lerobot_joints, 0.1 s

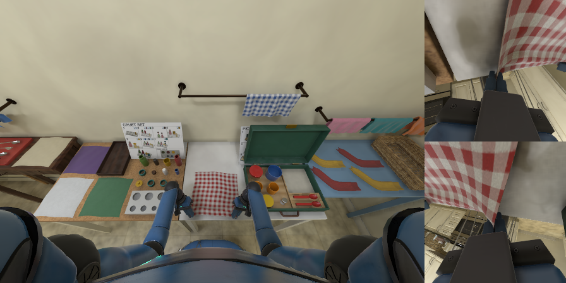R joints 1 -2 76 23 -99 -5, 332 -132 28, -42 39 -82, -4 -91 -41, 6. L joints 0 -1 75 24 -99 -5, 337 127 26, -42 -41 -81, 6 -90 42, 5. Torso joints 820. Base. Head 0 50. Camera 152 0 961, 62 0 -78, 0 -100 0
{"right_j1.pos": 0.7, "right_j2.pos": -1.9, "right_j3.pos": 76.2, "right_j4.pos": 23.1, "right_j5.pos": -99.4, "right_j6.pos": -5.3, "right_grip.pos": 7, "left_j1.pos": 0.5, "left_j2.pos": -1.1, "left_j3.pos": 74.7, "left_j4.pos": 24.3, "left_j5.pos": -98.7, "left_j6.pos": -4.5, "left_grip.pos": 5, "t1.pos": 820.0, "forward.pos": 0.0, "left.pos": 0.0, "turn_left.pos": 0.0, "pan.pos": 0.1, "tilt.pos": 50.1}

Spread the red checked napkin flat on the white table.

{"right_j1.pos": 0.6, "right_j2.pos": -1.9, "right_j3.pos": 76.2, "right_j4.pos": 22.7, "right_j5.pos": -99.4, "right_j6.pos": -5.1, "right_grip.pos": 30, "left_j1.pos": 0.8, "left_j2.pos": -1.1, "left_j3.pos": 74.6, "left_j4.pos": 24.3, "left_j5.pos": -98.5, "left_j6.pos": -4.4, "left_grip.pos": 30, "t1.pos": 820.0, "forward.pos": -0.1, "left.pos": -0.1, "turn_left.pos": 0.0, "pan.pos": 0.0, "tilt.pos": 50.1}
